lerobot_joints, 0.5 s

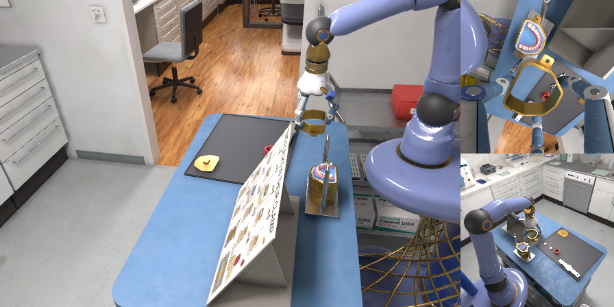R joints -55 6 -41 107 4 67 14, 425 109 245, 1 0 -100, 100 -2 1, 77, tips 0 -50 146, 39 23 146, -38 22 146. Torso joints 570. Base. Camera 437 1065 779, 19 -80 -57, -98 -21 -4
{"j1.pos": -55.3, "j2.pos": 6.2, "j3.pos": -41.2, "j4.pos": 107.2, "j5.pos": 4.0, "j6.pos": 67.4, "j7.pos": 13.9, "grip.pos": 54, "thumb_x.pos": 0.0, "thumb_y.pos": -49.5, "thumb_z.pos": 146.2, "index_x.pos": 38.9, "index_y.pos": 22.6, "index_z.pos": 146.1, "middle_x.pos": -38.4, "middle_y.pos": 22.2, "middle_z.pos": 146.2, "t1.pos": 570.2, "forward.pos": 0.0, "left.pos": 0.0, "turn_left.pos": 0.0}

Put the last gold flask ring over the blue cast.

{"j1.pos": -61.4, "j2.pos": 5.7, "j3.pos": -34.4, "j4.pos": 115.6, "j5.pos": 3.5, "j6.pos": 59.7, "j7.pos": 25.0, "grip.pos": 43, "thumb_x.pos": 0.0, "thumb_y.pos": -22.3, "thumb_z.pos": 140.5, "index_x.pos": 5.2, "index_y.pos": 3.4, "index_z.pos": 133.2, "middle_x.pos": -5.4, "middle_y.pos": 3.1, "middle_z.pos": 133.3, "t1.pos": 570.2, "forward.pos": 0.0, "left.pos": 0.0, "turn_left.pos": 0.0}
